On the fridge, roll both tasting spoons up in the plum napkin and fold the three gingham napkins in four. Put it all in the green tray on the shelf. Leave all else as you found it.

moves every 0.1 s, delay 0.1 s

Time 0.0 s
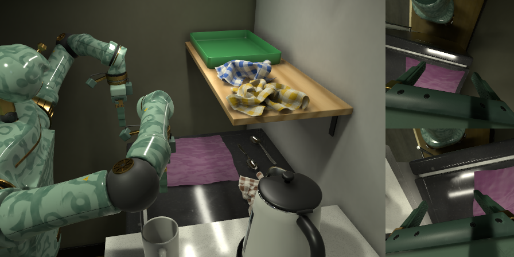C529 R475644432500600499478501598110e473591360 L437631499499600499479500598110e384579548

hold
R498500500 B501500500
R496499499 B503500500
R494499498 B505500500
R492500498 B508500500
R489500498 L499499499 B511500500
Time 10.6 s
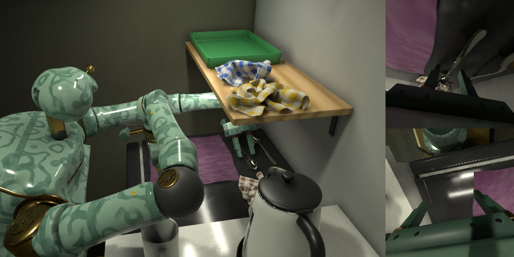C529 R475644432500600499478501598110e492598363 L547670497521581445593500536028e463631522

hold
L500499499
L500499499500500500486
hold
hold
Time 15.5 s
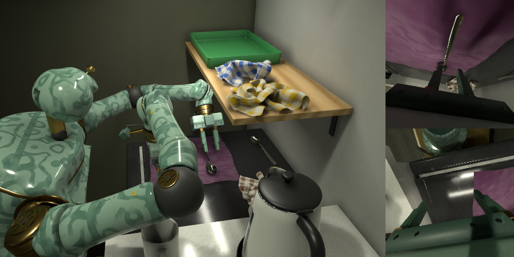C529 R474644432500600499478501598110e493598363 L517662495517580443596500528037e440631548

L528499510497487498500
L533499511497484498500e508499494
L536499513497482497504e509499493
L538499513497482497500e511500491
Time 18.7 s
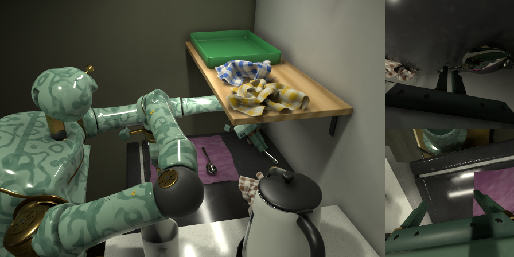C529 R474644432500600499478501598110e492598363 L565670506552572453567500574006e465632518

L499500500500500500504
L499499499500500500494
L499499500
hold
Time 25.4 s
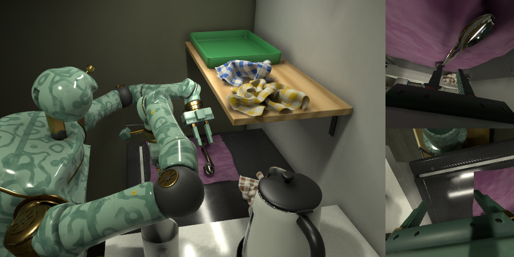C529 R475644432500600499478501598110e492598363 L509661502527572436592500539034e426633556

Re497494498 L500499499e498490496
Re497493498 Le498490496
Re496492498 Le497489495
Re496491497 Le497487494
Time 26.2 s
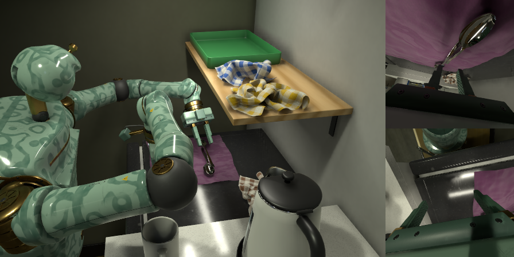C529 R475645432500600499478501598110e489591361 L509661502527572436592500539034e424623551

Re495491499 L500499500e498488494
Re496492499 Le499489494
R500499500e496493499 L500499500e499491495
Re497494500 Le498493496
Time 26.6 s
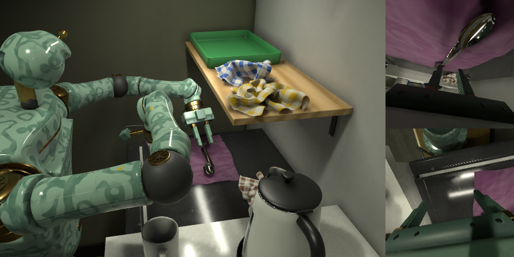C529 R474645432500600499478501598110e487587361 L509661502527572436592500539034e424618549

R499498500 L499498500
Re499497500 Le499497499
hold
hold
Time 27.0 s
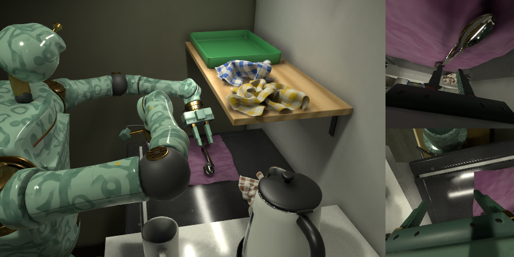C529 R474644433500600499478501598110e486586361 L509660502527572436592500539034e423617548

R499500499
hold
hold
Le500495501
Le501487502
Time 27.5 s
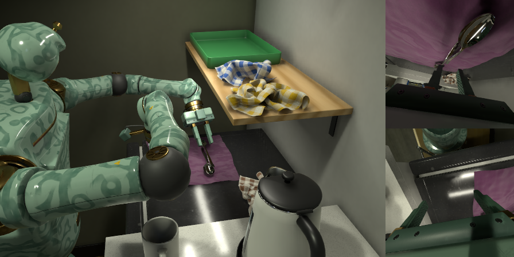C529 R474644432500600499478501598110e487586361 L509660502527572436592500539034e423616548

Le501482502
Le501480502
L500499500e504480500
Le503480500
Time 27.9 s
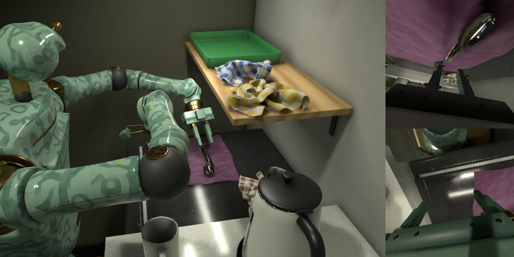C529 R474644432500600499478501598110e487586361 L509660502527572436592500539034e424608549

Le503480499
L499499500501500500500e504480498
Le502482498
hold
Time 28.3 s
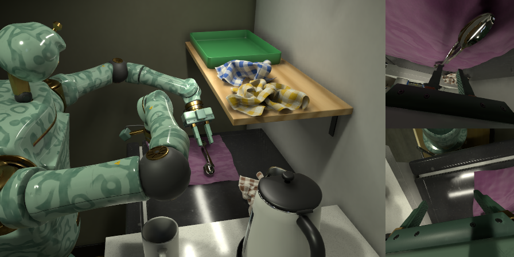C529 R474644432500600499478501598110e486586361 L509660502527572436592500539034e426600548

hold
hold
hold
hold
R500499500e497487500
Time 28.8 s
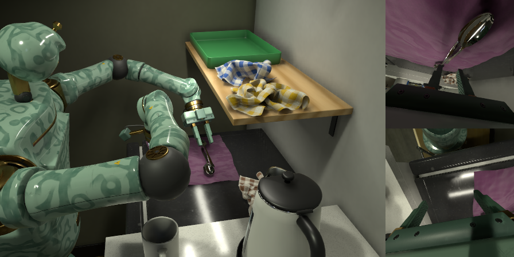C529 R474644432500600499478501598110e487586361 L509660502527572436592500539034e426600548

Re494476501
Re491468503
R499499500e489468504
Re490473503
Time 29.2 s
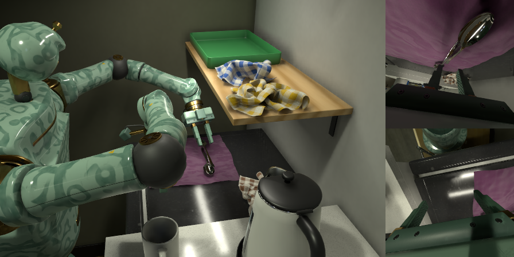C529 R475644432500600499478501598110e483575362 L509660502527572436592500539034e426600548

hold
R499499500
hold
hold
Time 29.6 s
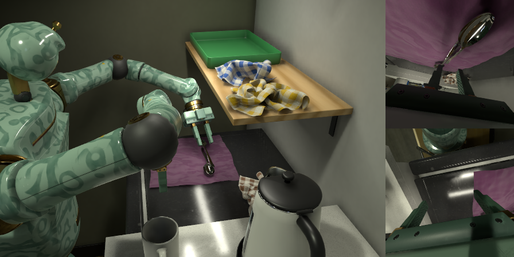C529 R474644432500600499478501598110e482571363 L509660502527572436592500539034e426600548

R499501503500503500500 L499499501
R499504506500507501496 L499499502
R499507510500512503500 L500500503501499500500e499504501
R499508513500515504500 L500500504e497505502
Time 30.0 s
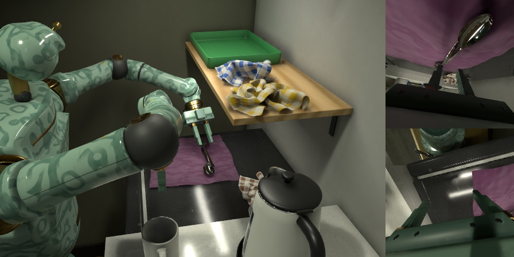C529 R474646435498600499488501599106e483573365 L509660502527572436592500539034e426601548

R499509514500516503497 L500500505501499500500e497504502
R500509514501515503495 L500499505501499500503e498503501
R501508514501515503500 L500500504501499500500e498503501
R501508514501515503497 L500500504501499501500e497504501
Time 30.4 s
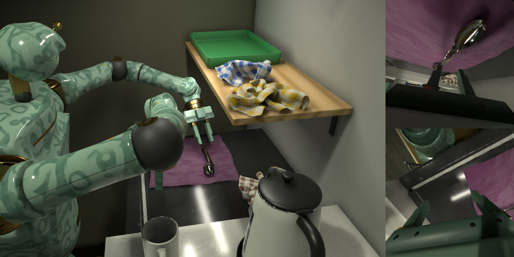C529 R475650441493600501510500599101e484577370 L509660504528573438591499541037e425602549

R502508514501515503500 L500501505502498501500e498504501
R504507513501515503500 L500499505e498502501
R504507513501515503500 L500500504502499500500
R504507513502514503495 L501500504502498501500
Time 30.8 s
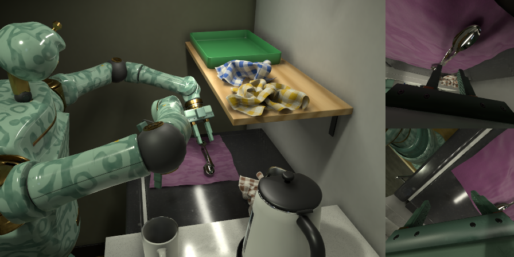C529 R476653447489599503532500595098e485582374 L510661506529575440590499543037e424603549

R505507513502514503500 L501500504
R505507512502514503500 L501500504501499501500
R505506512501515502500 L500500504502498501500
R506506511501515502495 L501500504
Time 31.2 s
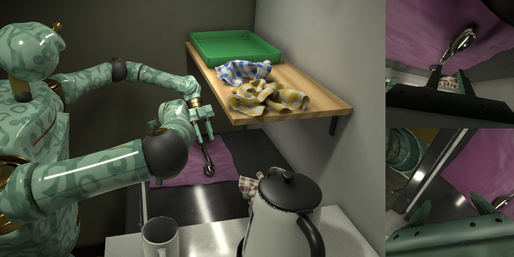C529 R478656452486599508551500586093e486586376 L510661508529577443589500545037e425602549

R507505511502514502500 L501500505502498501500
R508505511502514502497 L501500505502498501503
R508504510502514502500 L501500504502498501500
R508504509502513501500 L501500504
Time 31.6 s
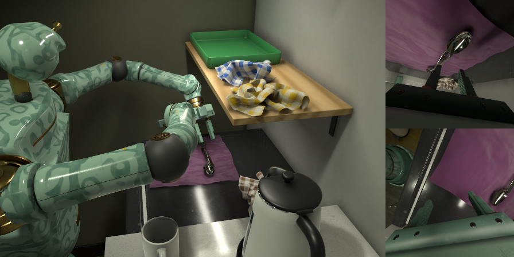C529 R482659457485598513568500573085e486590378 L511661510530578445588500547040e425602549

R509504509502513501500 L501500504502498501500
R509503509502513501495 L501500505502498501500
R510502508502513501500 L502500505502498501500
R510502507502513501497 L502500504502498501500
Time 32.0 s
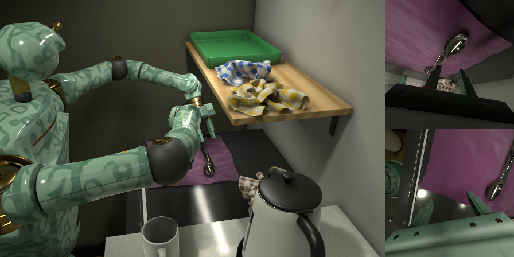C529 R486660461486597519580500559080e486593379 L512662512530580448587500550040e426601548

R511502506502513501500 L502500504502498501500
R512501506502514500497 L501500504502497501503
R513501507503515500500 L501501504502497502500
R514500507504516500496 L501500504503497502500
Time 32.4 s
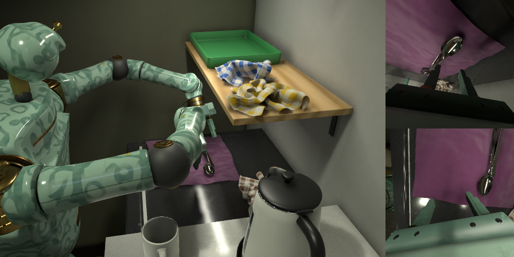C529 R491661464490597524591499542074e486595379 L512662514530582452585500553043e426600548

R516500506504517501500 L502500504503497502500
R517500506504518501497 L503500504503496502500
R518500507505518500500 L502501505503496502500
R520499507505519499497 L502501505504495502503
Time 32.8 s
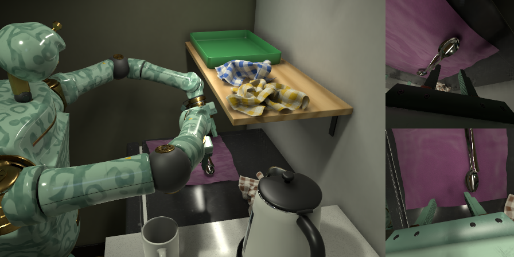C529 R498661466496595532598498517067e487597378 L514663516530585457582500557043e427599547

R520499507505519500500 L503501504504495503500
R520500507505519500496 L503501504504496503500
R521500507505518500500 L503501505503496503500
R521500507505517500497 L503501505503496502500
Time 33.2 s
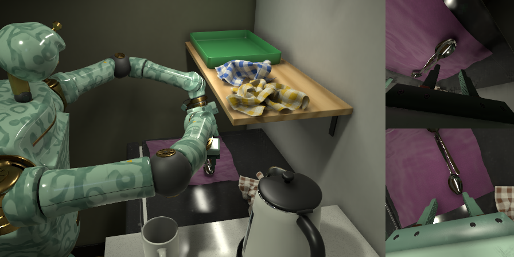C529 R507661469506592538599498490060e487599378 L515663518529588463578500562046e430597545

R521500506504515500500 L503501504503496502500
R521500506504514499497 L504502504503497502503
R521500506504512499500 L504502505502497501500
R520500507503510499497 L504503505502498501500
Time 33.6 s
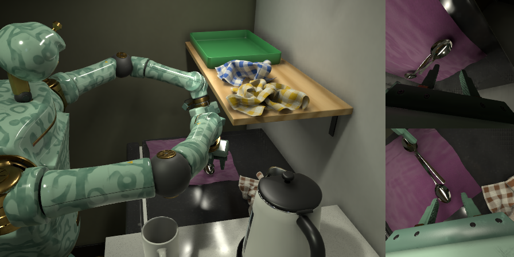C529 R516662472514590541595499470054e486601381 L517664520528590468575500566049e432597544

R519501506502508500500 L504502506501498501500
R518503506502506500500 L505503505501499501500
R516508505 L505505506
R513513504 L505508505
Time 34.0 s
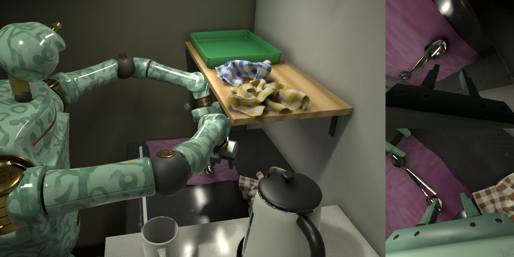C529 R524663475517589542592500461051e485604385 L519666522528591470574500567049e434598542

R509516504 L504508504
R507514503 L503507504
R503508501 L501504502
L500501500
